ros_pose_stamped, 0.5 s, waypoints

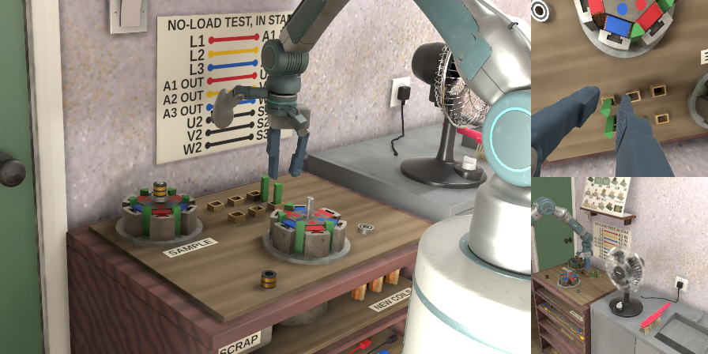R 619 -211 113, 0 0 -100, 63 77 0, 29. Camera -204 929 604, 56 -75 -34, -79 -61 6
pose: {position: {x: 0.6193, y: -0.2110, z: 0.1131}, orientation: {x: 0.337, y: 0.941, z: 0.002, w: 0.000}}
gripper: {position: 0.0291}

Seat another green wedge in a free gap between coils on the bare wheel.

pose: {position: {x: 0.6439, y: -0.2377, z: 0.1007}, orientation: {x: 0.337, y: 0.941, z: 0.000, w: -0.001}}
